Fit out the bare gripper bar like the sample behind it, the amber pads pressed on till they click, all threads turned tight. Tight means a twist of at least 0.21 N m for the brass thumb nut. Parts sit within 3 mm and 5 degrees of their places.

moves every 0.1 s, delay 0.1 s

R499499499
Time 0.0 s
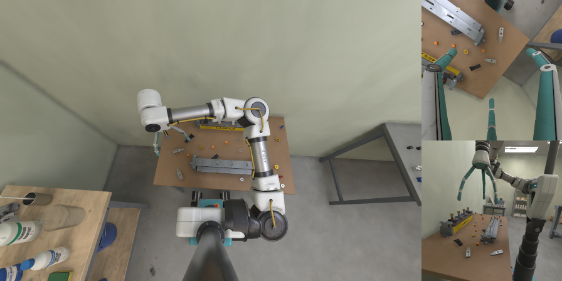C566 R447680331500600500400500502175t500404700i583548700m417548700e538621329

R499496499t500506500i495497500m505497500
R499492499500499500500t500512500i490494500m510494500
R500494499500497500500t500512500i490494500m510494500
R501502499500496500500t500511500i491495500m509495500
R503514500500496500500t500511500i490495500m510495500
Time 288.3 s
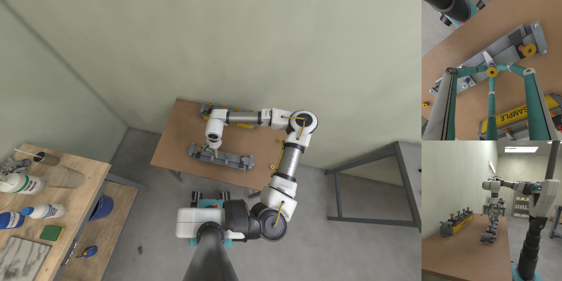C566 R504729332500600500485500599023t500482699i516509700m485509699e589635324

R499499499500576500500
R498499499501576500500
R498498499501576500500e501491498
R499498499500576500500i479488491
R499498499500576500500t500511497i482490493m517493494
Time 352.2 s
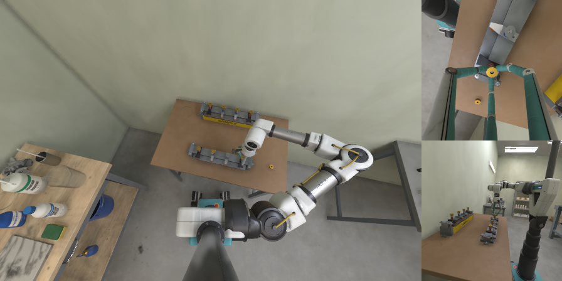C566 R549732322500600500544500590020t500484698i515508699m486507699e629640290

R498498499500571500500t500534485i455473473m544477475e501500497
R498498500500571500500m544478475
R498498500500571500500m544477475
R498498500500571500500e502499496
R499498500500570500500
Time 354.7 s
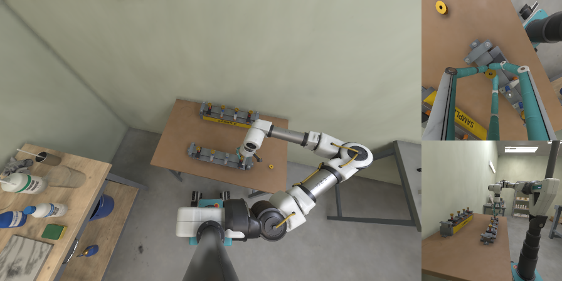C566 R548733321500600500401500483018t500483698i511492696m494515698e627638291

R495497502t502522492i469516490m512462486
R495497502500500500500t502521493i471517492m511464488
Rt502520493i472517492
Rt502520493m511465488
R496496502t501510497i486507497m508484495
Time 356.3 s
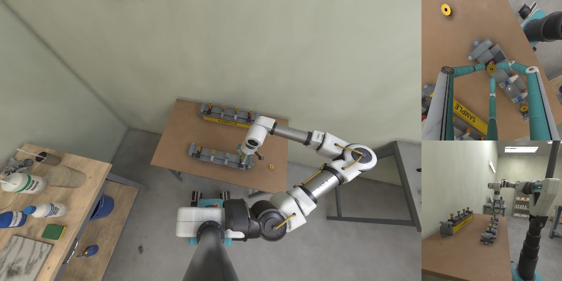C566 R549727322500600500401500483036t500475699i522510699m480514699e629637289

hold
R499501499
R499503499
R499506499
R498507499
R498508499
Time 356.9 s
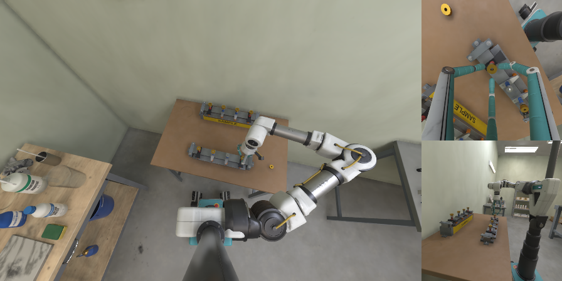C566 R549728322500600500401500483038t500475700i522512699m478513700e629637289

R498509499
R499508499
R499507499
hold
hold
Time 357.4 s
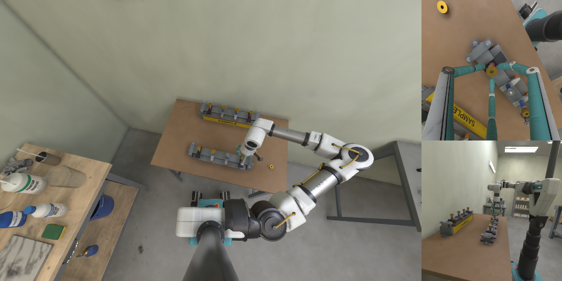C566 R549732322500600500401500483038t500475700i522512699m478513700e629639290

hold
hold
R499499499500494500500t500502499i497499499m503498499
R499499499500485500500t500507498i492496498m509494497e504499495
R499499499500465500500t500502500i498499500m503498499
R498499499500446500500t500498501i501501501m498501501
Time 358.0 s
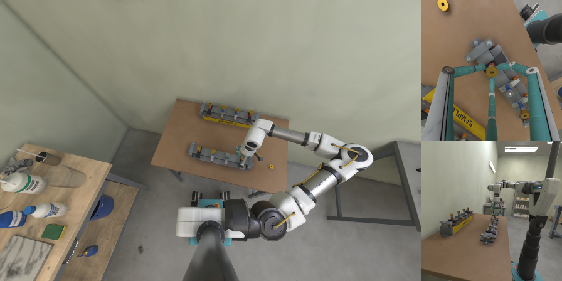C566 R549732322500600500403500477031t500478699i519511698m482511699e629639290

R498499498500432500500i503502501e503501496
R499499498500427500500m497502501
R499498498500425500500
R499498499500424500500e503502496
R499499499500424500500
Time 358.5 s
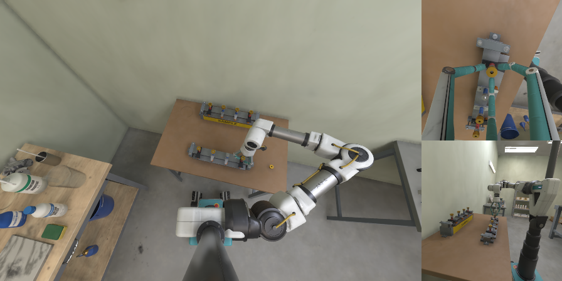C566 R549732322500600500459500409035t500476700i520512699m480512700e629639290

R499499499500424500500
R499499498500424500500e504502495
R499499498500424500500
R499499499501423500500e503500495
R499499499501427500500
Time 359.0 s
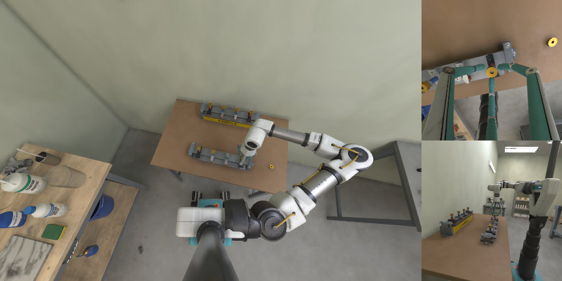C566 R549732322500600500563500423035t500476700i520512699m480512700e629639290

R499499499500448500500
hold
R499499499500490500500
hold
hold
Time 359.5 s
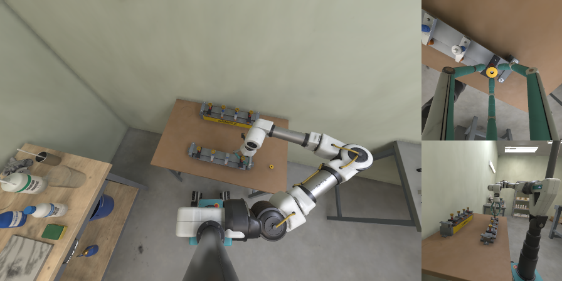C566 R549732322500600500598500480035t500476700i520512699m480512700e629640290

hold
Rt500505500i496498500m504497500
hold
Rt500505500m505497500
Rt500504500i496498500m504498500
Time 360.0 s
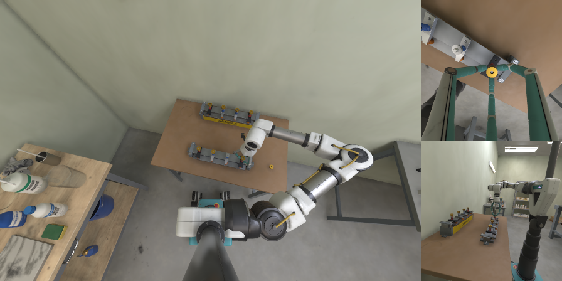C566 R549732322500600500598500480027t500480700i517510699m483509700e629640290

Rt500504499i495497499m506497498
Rt500515495i481489493m519489492
Rt500524490i470483486m530483485
Rt500522491i472483486m529484486
R500499500i473483487m528486487
R502498500t500521492i471482486m530485487
R503498500500502500500t500523491i470481485m532484485
R503498500500504500500t500528488i465478481m537482481
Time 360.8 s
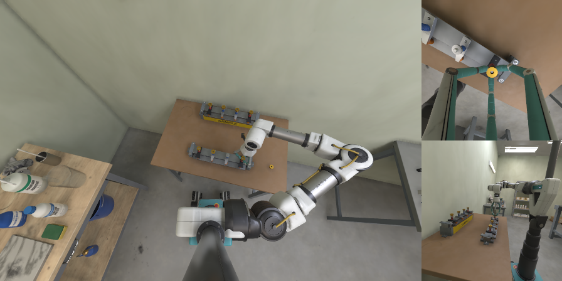C566 R549733322500600500598500480020t500484698i515509699m485507699e629640290

R503498500500510500500t500533486i460476478m542480478
R502498499500517500500t500536484i457475476m544479476
R502498499500523500500t500536483i456475474m545479475
R502498499500526499500t500536484i455477475m543479476e503499496
R502498500500527499500t500535484i454479475m540478477
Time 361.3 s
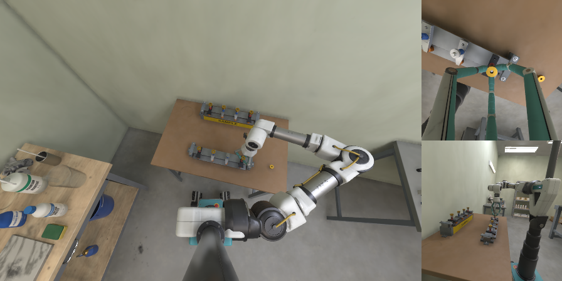C566 R550733322499600500594501465020t500483698i516506698m488507698e631641288

R502498500500527499500t500536484i452480474m539476476
R502498500501528499500i451482474m537474477
R503498500501528499500i450485474m534473478
R503498500500528499500t500535485i448487475m531472479e502497497
R504498501500528500500t500534485i447490475m528470480
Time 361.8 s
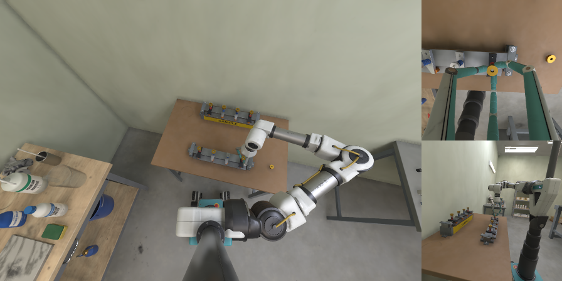C566 R550733321499600500574500432020t500483698i521501698m494510697e631641289

R504498500500524500500
R504498500500516499500i447492475m527469480
hold
R505498500500504499500t501533485i446494475m526468480
Rt501533486i445495475m525467481
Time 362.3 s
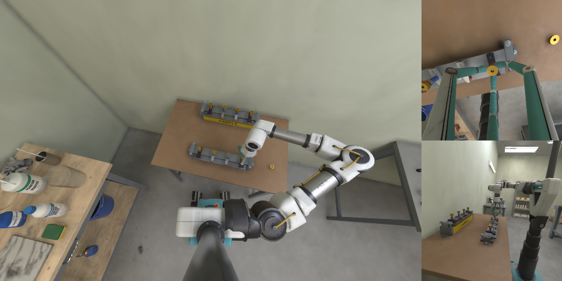C566 R550732321499600500553500415020t500484698i521501698m493510697e632640289

Rt501533486i444495474m526466480
Rt501535485i443493473m530468479
Rt501527489i455489480m524476485
R503498501t500509497i485497496m509492496
R501497502t500499500i500501500m500501500
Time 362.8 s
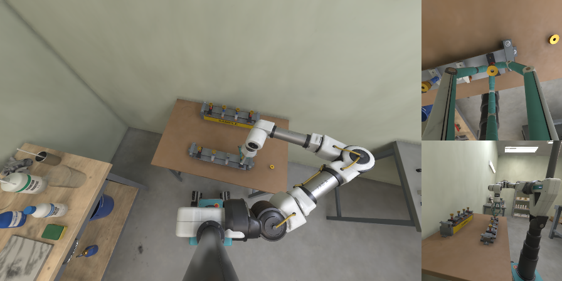C566 R551732321499600500553500415020t500483698i520502699m490506698e632640288

R501496502t500499500i501501500m499501500
R500495502500500500500t500499500i502502500
R499488500500493500500t500499500i503502500m501500499
R501481499501483499500t500495500i505504500m497502499
R514477497501470499500t500489501i506508501m488506500
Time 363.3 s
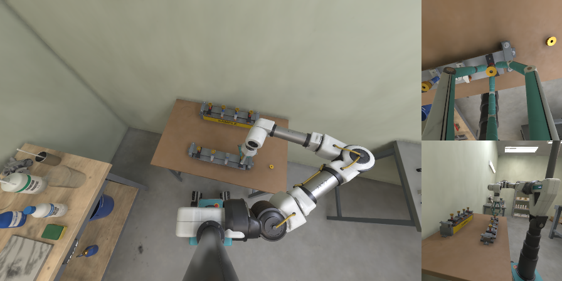C566 R550730322499600500555500417028t500479698i523504699m485510699e630639289

R529479494500459500500t500491501i504508501
R546490491500453500500t500496501i501507501m492504501
R558504489500450500500
R563517488500449500500
R564525488500449499500i500501500
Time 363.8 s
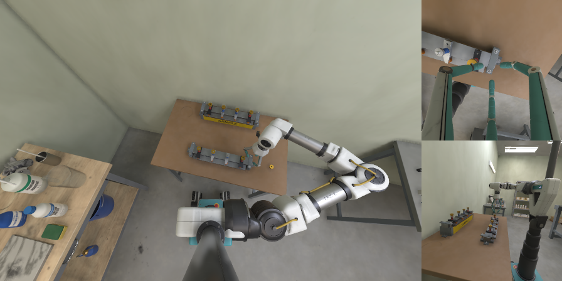C566 R566726320499600500593501464047t500470700i526514700m474515699e638643273

R562530488500449499500t500499500
R560534489500449499500
R555536490500452499500
R549537491500456499500
R537535493501464499500
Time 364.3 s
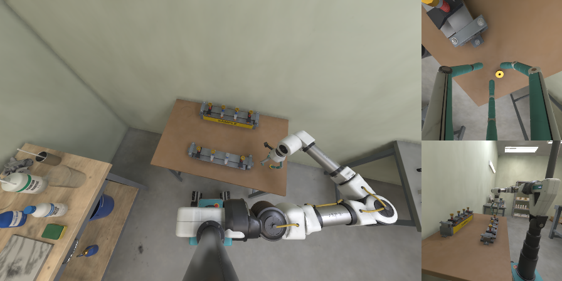C566 R591740316499600500594501534048t500469700i526515700m474515699e643655247

R525531495501473499500
R513520497501483499500
R505510498
R501502499500497500500
hold
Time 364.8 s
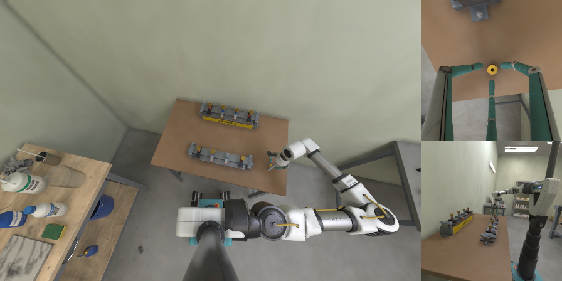C566 R600750314500600500579500562048t500469700i526515700m474515699e644657239

hold
hold
R499506499t500505500i495497500m504497500
R499513499
R499514499t500505500i495497500m504497500
R499509499t500505500i495497500m504498500
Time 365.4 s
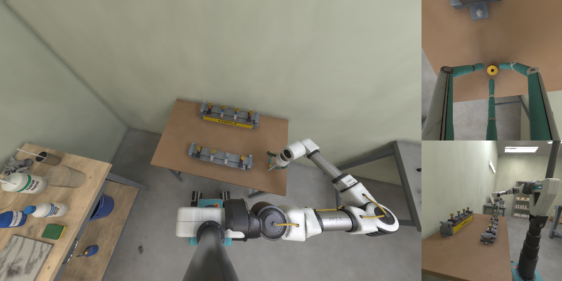C566 R600752314500600500579500562040t500473700i523513700m477513699e644657240

Rt500505500i495497500m504498500
R499500499t500505500i495497500m504498500
Rt500505500i495497500m504498500
Rt500505500i495497500m504498500
Rt500501500i499500500m504498500
